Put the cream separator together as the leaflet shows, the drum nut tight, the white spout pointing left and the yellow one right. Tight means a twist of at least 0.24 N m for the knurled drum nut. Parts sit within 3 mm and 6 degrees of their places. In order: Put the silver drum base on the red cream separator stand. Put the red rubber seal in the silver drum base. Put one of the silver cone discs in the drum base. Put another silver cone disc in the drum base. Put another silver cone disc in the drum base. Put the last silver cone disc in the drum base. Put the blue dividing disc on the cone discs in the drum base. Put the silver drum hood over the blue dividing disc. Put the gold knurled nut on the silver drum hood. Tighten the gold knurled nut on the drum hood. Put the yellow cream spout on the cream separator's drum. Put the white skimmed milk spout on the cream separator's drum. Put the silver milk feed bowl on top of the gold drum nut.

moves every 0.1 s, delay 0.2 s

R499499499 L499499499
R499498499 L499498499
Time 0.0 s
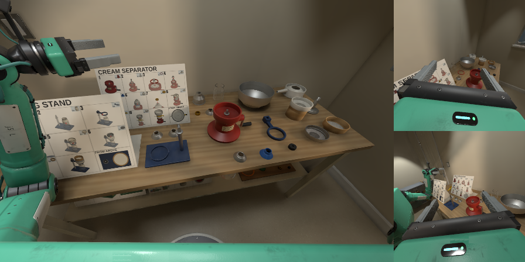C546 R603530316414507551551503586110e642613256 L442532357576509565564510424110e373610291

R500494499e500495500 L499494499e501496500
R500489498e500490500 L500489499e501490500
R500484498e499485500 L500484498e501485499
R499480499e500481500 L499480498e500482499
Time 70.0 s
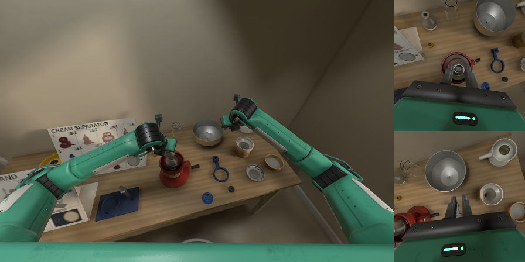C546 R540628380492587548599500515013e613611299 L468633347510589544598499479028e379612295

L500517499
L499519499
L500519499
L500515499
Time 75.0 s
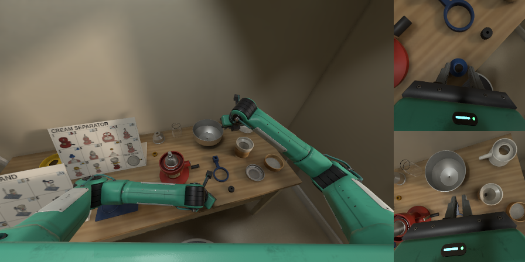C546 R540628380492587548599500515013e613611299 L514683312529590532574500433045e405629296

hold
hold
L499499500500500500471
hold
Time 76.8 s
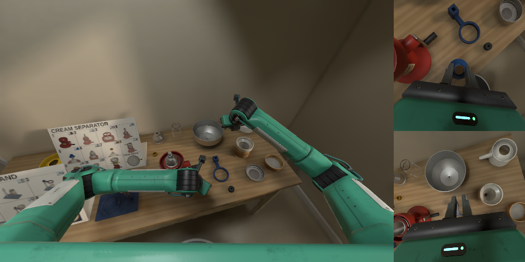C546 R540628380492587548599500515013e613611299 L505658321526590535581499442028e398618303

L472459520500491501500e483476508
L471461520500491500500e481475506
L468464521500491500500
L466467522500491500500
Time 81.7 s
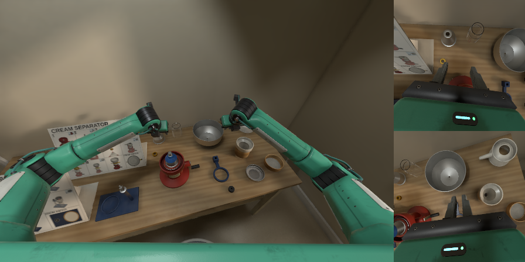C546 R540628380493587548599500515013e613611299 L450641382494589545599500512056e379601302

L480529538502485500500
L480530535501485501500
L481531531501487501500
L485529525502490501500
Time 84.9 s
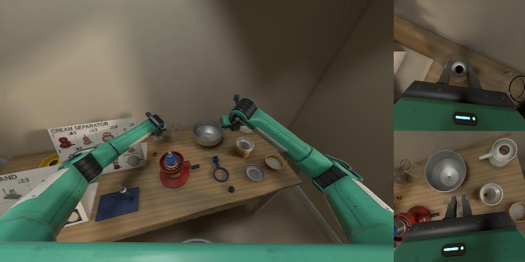C546 R540628380492587548599500515013e613611299 L433677412478588543589500546037e399611309

L512465482500504500500
L515460477500508500500e480488497
L517458473500511501500
L518458471500512501500
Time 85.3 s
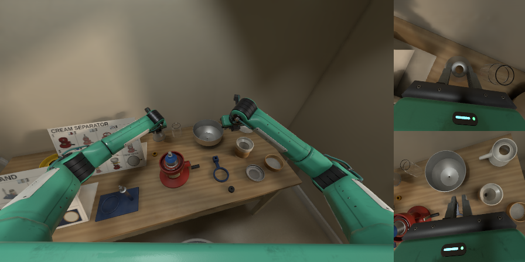C546 R540628380492587548599500515013e613611299 L438663406480587544591500541037e392607308

L519458469500512500500
L519458467499512500500
L518459466499513500500
L517461465500512500500
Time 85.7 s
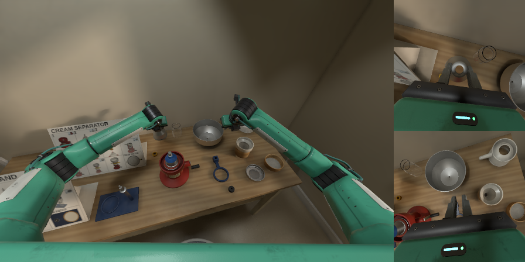C546 R540628380492587548599500515013e613611299 L446645393488587547597500524037e383602305

L518462463500512500500
L519464461500513500500
L519466460500513500500
L520470457500512500500
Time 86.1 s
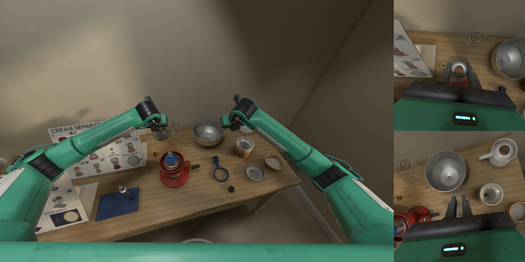C546 R540628380492587548599500515013e613611299 L453629378497587549600500506037e377597303

L520475456499512500500
L522482455499512500500
L522490457500511500500e500498501
L520501464500508500500
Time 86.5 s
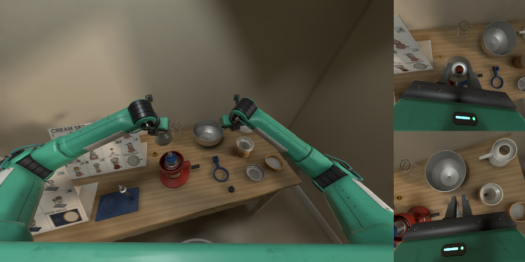C546 R540628380492587548599500515013e613611299 L461619359506587548599500488037e374594302

L516509472500505500500
L511518482500503500500
L506525490
L502524496
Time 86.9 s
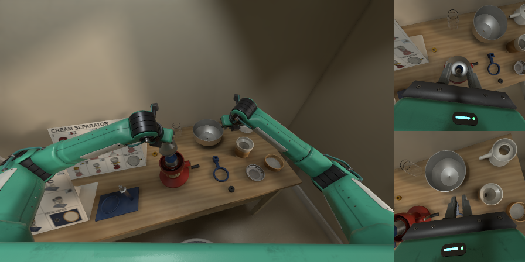C546 R540628380492587548599500515013e613611299 L468622348510587548598500479037e375597301

L500519498
L500511499
hold
hold
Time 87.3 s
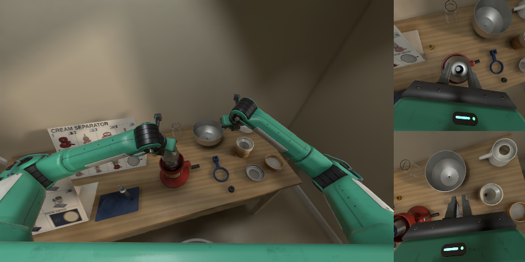C546 R540628380492587548599500515013e613611299 L468631347510587547598500479037e375601299

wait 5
L500503498
L499509499499500500500
L499513499
L499515499
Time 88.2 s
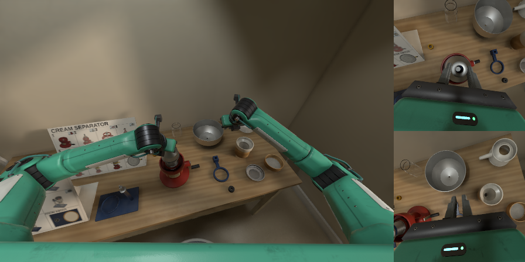C546 R540628380492587548599500515013e613611299 L468632347510587547598500479037e374602298

L500516499
L500514499
L500512498
L500509499
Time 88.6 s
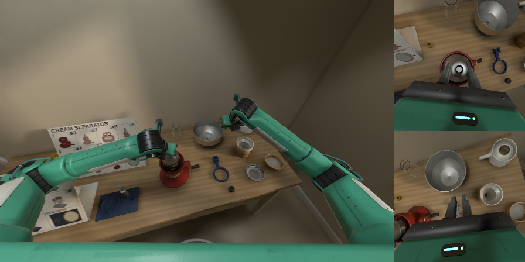C546 R540628380492587548599500515013e613611299 L468639347510588547598500479037e374605296

L500506499
L500504499
L500502499
hold
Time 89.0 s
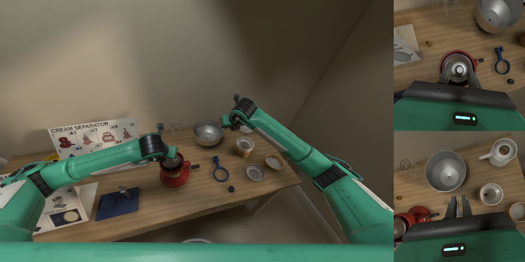C546 R540628380492587548599500515013e613611299 L468643347510588547598500479037e374606295

hold
hold
L500500499500500499515
hold
L500500498500500500500
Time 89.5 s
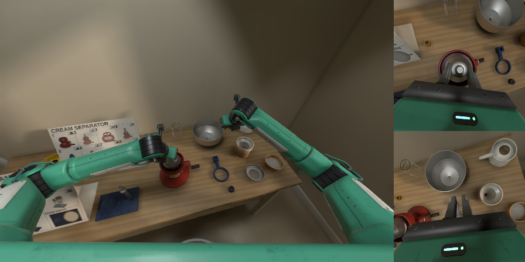C546 R540628380492587548599500515013e613611299 L468644347510588547598499479041e374606295

hold
L501497499
L500488499500499500500
L499478500500497500500e502490509
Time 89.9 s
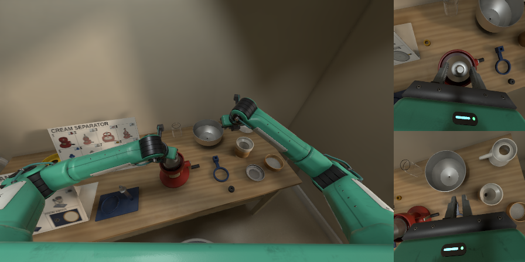C546 R540628380492587548599500515013e613611299 L468644347510588546598499479052e374606295

L494473504498488500500
L488472509496478500500
L481477516495471500500
L475484522495468500500e510489516
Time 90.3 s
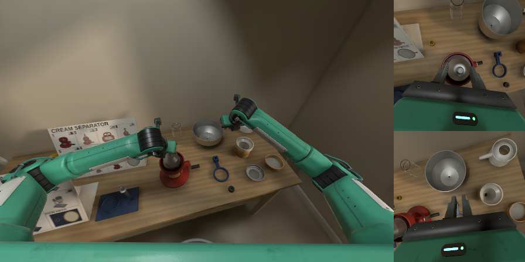C546 R540628380493587548599500515013e613611299 L466634349503589545600499496052e377603299

L472496526495466499500e503478516
L469506527495465498494e501480512
L470515525495463497500e502488508
L473523522495463497500e504495506
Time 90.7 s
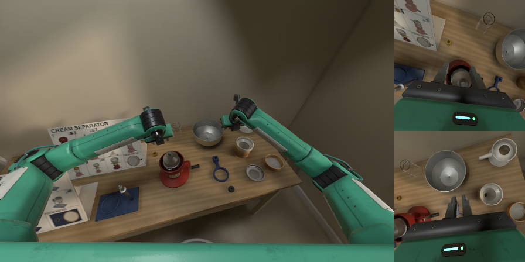C546 R540628380492587548599500515013e613611299 L454632360483593534589499545047e379596305

L476528520496464496500e508505504
L478532517497464495500
L481535515497464495500
L483536514498464495500
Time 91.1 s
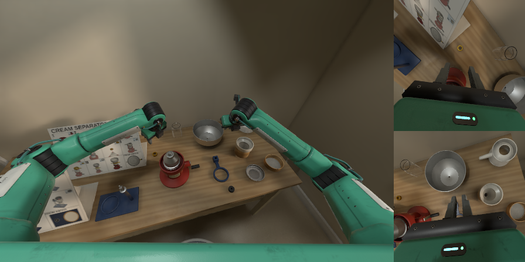C546 R540628380492587548599500515013e613611299 L443644369475596515552500585046e381598306

L485537513499464494500
L486539511500463494500
L489539510501464494500
L491539509502466495500
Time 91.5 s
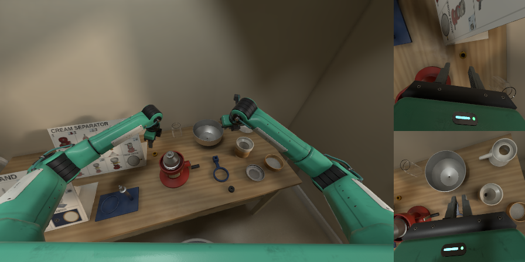C546 R540628380492587548599500515013e613611299 L436660375479598499499501600046e387606305

L493536507502471496500
L495532505502477496500
L498526503502487498500e513514497
L498520501e511511498
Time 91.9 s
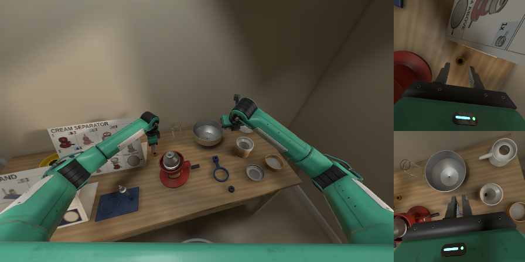C546 R540628380493587548599500515013e613611299 L433676378487599493456501590046e392614303

L500511500
hold
hold
hold
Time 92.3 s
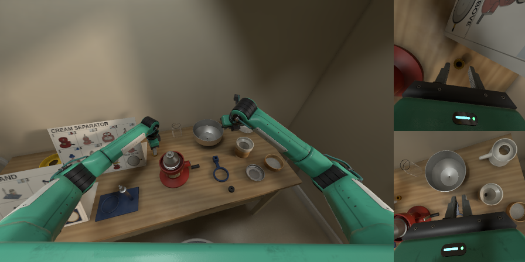C546 R540628380492587548599500515013e613611299 L433682379487599493453500588046e394617302

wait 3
L499506499
L498514499
L499517498
L499515498
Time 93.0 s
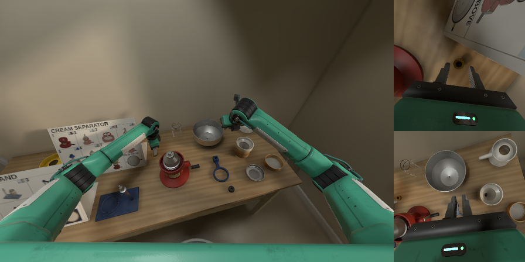C546 R540628380492587548599500515013e613611299 L432684379487599494453500588046e395617302

L500511499
L500507499
L501503499
hold
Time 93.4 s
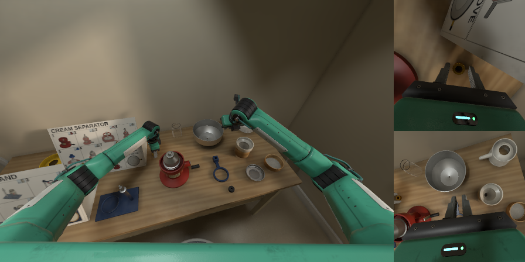C546 R540628380492587548599500515013e613611299 L432691379487599493453500588046e396619301

hold
L500499499500500500472
hold
hold
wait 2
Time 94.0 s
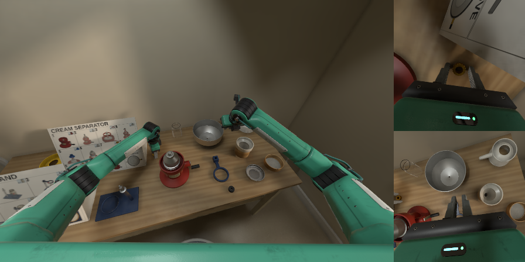C546 R540628380492587548599500515013e613611299 L432691379487599493453500588046e397619301

hold
hold
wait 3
L500489499500501500500
L501479498500502500500
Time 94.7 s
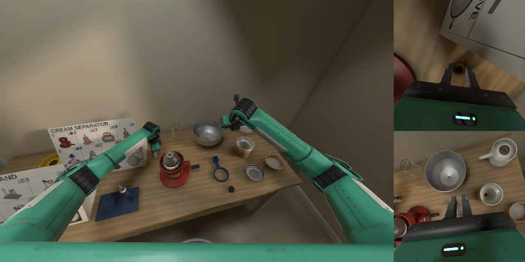C546 R540628380492587548599500515013e613611299 L432691379487599493453500588030e397619301

L504471495500503499500
L507466489500505500500
L510461484500507500500
L515459480500508500500
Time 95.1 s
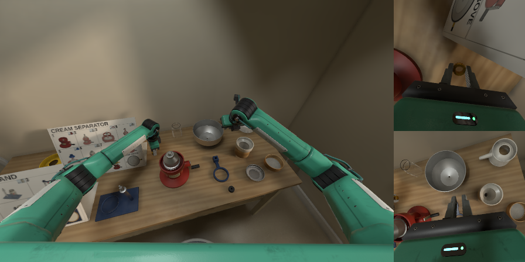C546 R540628380492587548599500515013e613611299 L433682378488599494457500590030e392616301

L517458478499508500500
L517457478499508500500
L516456479499508500500
L516456480499508500500
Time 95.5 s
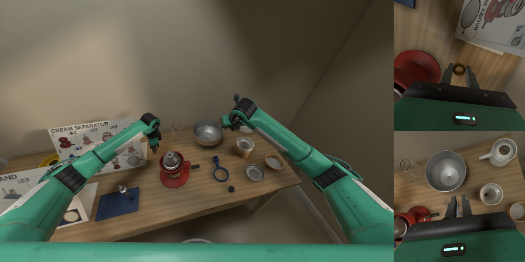C546 R540628380492587548599500515013e613611299 L439665370487599496467500595030e387613300

L517456481499508500500
L518456481500508500500e497477514
L522458480500508500500e494465519
L524461479499508500500e495459521
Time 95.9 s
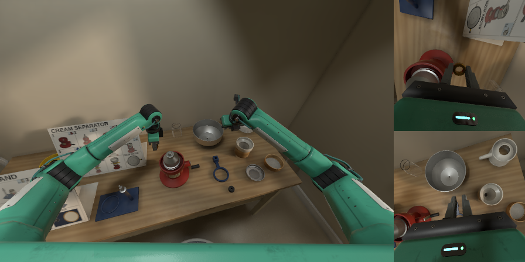C546 R540628380492587548599500515013e613611299 L447646362487599497479500598030e385607303

L526470478499507500500e500464519
L528479478499506500500e504470517
L528490478499505500500e507474516
L526499480500504499500e508480513
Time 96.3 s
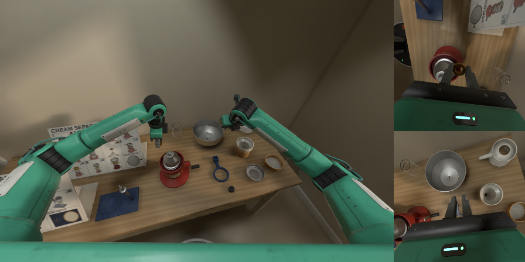C546 R540628380492587548599500515013e613611299 L457632353486599499490499600030e384592311

L519506485e508491508
L512509490499501500500
L506506495
hold
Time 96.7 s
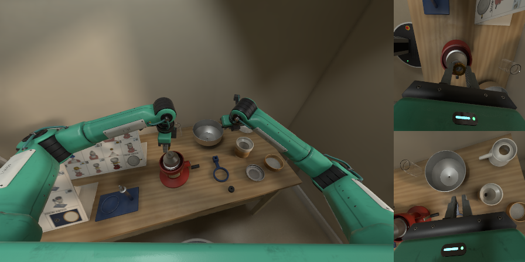C546 R540628380492587548599500515013e613611299 L466632346486599500495500600030e387587315

L500499499
hold
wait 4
L500504500
L501510501
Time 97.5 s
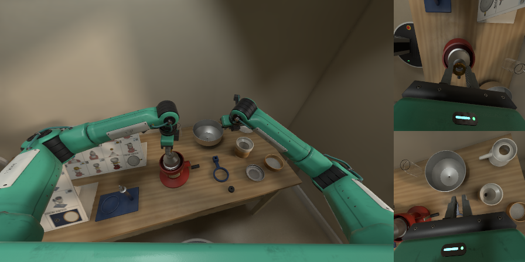C546 R540628380492587548599500515013e613611299 L467633345486599499495500600030e387588315

L501512500
L501510499
L500508499
L500505499501500500515
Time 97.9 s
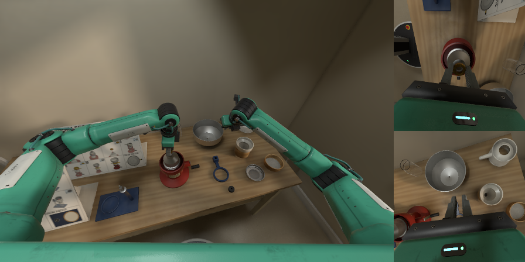C546 R540628380492587548599500515013e613611299 L467638346486599499495501600030e388590314

L500502499501500500511
hold
hold
L500499499500500499500
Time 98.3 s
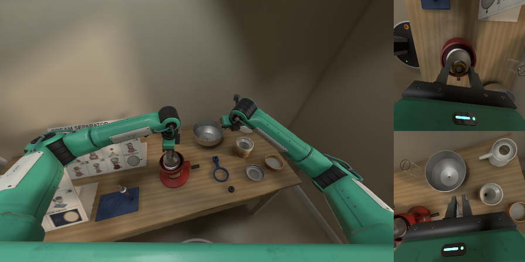C546 R540628380492587548599500515013e613611299 L467640346486599499495500600041e388590314

L500499499500500496500
L501499499500500492500
L502500499501500491500
L502500499501500491500
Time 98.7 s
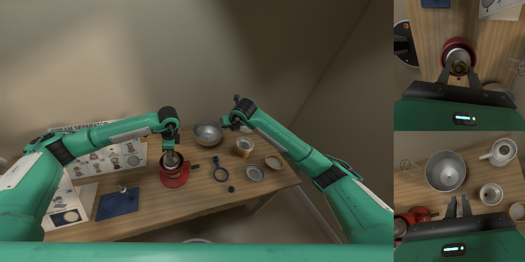C546 R540628380492587548599500515013e613611299 L467640346490599499495500600041e385591312

hold
L500499499500500498500
hold
L500499499500500500481
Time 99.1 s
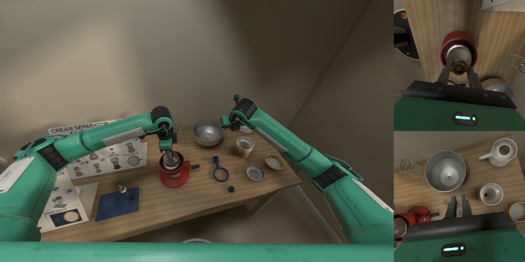C546 R540628380492587548599500515013e613611299 L468640346500600500495500600041e383592310

hold
hold
hold
L500499499500512500500
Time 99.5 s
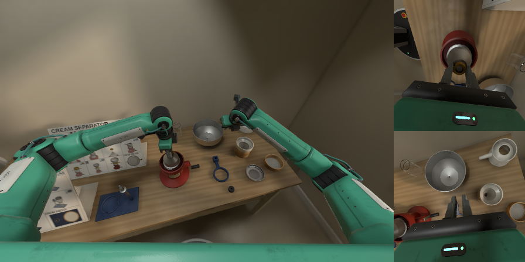C546 R540628380492587548599500515013e613611299 L468640346500600500495500600030e383592310

L500500499500534500500
L500500499500549501500
L500500499501554501500
L500500499501555500500e498487504
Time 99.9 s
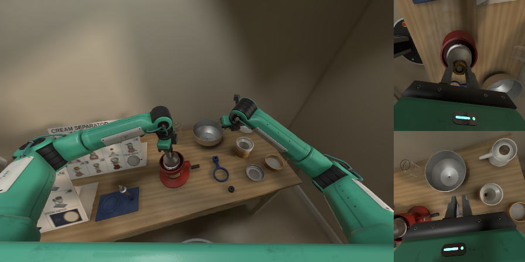C546 R540628380492587548599500515013e613611299 L468640346500600500528500596030e382590311

L499500500501554500500
L499500500501554501500
L500499500501554501500
L500499500501555501500
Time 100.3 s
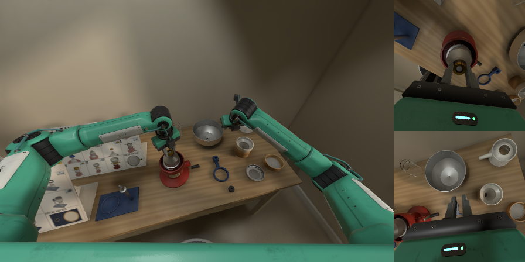C546 R540628380492587548599500515013e613611299 L468640346501600500589500546030e381585312

L500499500501554501500
L500500500501555500500
L500500500501554500500
L500500500501555501500
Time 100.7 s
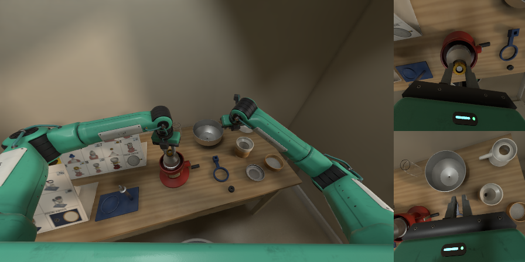C546 R540628380492587548599500515013e613611299 L468640346500600499595500467030e381582313

L500499500501554501500e500489503
L499499500501555501500
L499500500501555500500
L500500500502554500500
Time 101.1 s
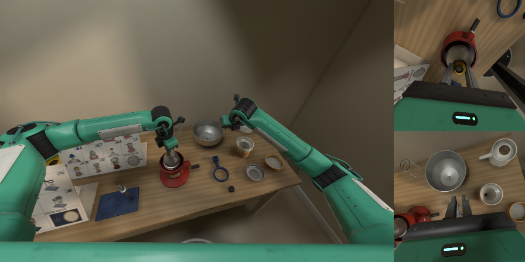C546 R540628380492587548599500515013e613611299 L468640346500600499541499409030e381578314

L500499500502554500500
L500499500502555501500
L500499500502554501500
L501499500501554500500
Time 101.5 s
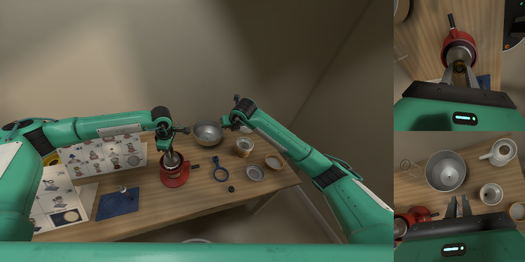C546 R540628380492587548599500515013e613611299 L468640346500600499462499408030e381575314

L501499500501555500500e502491503
L501499500501555500500
L501499500501555500500
L501499499501555500500
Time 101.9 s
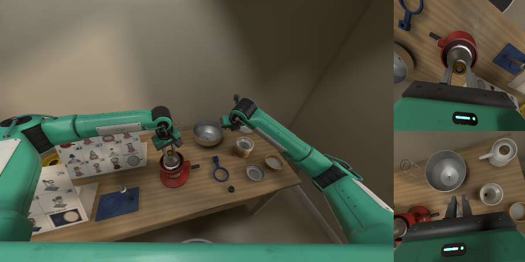C546 R540628380493587548599500515013e613611299 L468640346500600499407499464030e381572315

L500499499501554500500
L500499499501554500500
L500499499501555500500
L500499500501543500500e502493502
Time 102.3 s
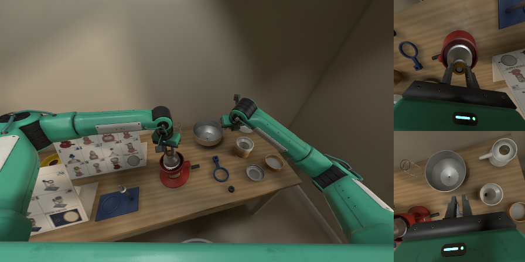C546 R540628380492587548599500515013e613611299 L468640346500600499410500543030e381570315

L500499500501521500500
hold
hold
hold
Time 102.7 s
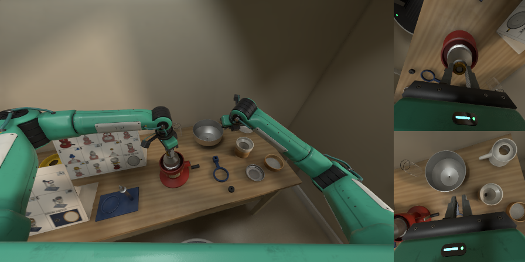C546 R540628380492587548599500515013e613611299 L468641346500600499441501581030e382568316

L500499500501499500514
L500499500501500500511
L500499499501500500500
hold
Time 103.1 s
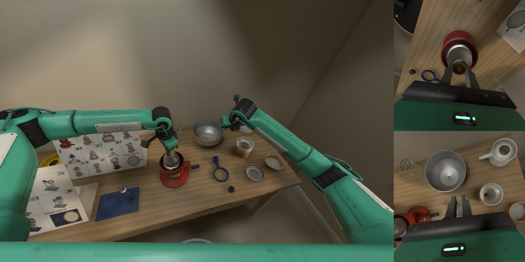C546 R540628380492587548599500515013e613611299 L468640346500600499441500581043e382568316

L500499499500488500500
L500499499500467500500
L500499499500453500500
L500500499500449499500
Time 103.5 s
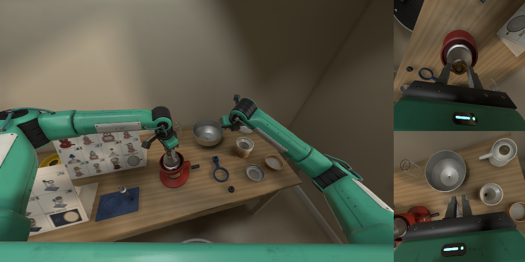C546 R540628380492587548599500515013e613611299 L468640346500600500424500565041e382569316

L500500499500448499500
L500499498500447500500
L500499498500448500500e500503500
L500499499500448499500
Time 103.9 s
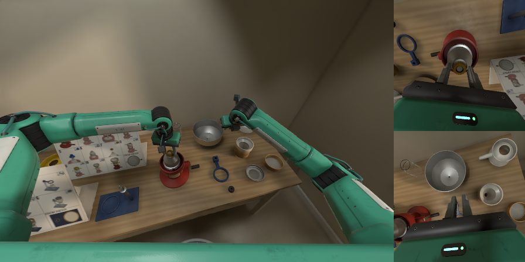C546 R540628380492587548599500515013e613611299 L468640346500600500400500494041e381572315

L500499499500448499500
L500499499500447500500
L500499499500447500500
L500500499500448499500
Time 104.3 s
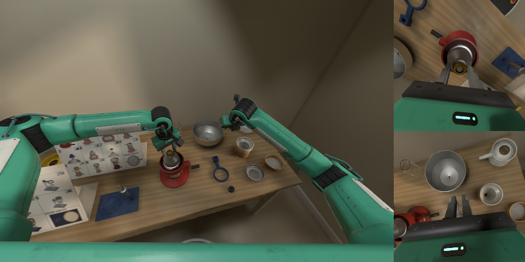C546 R540628380492587548599500515013e613611299 L468640346500600500434500425041e381574315

L500500499500448499500
L500499499500448499500
L500499499500447500500e501505500
L500499499500447500500
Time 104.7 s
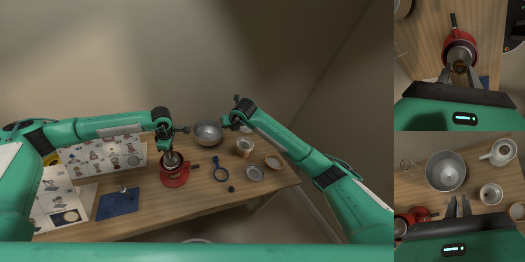C546 R540628380492587548599500515013e613611299 L468640346500600500506500400041e381577314

L501499499500448499500
L500499499500448499500
L500499499500448500500
L500500498500448500500
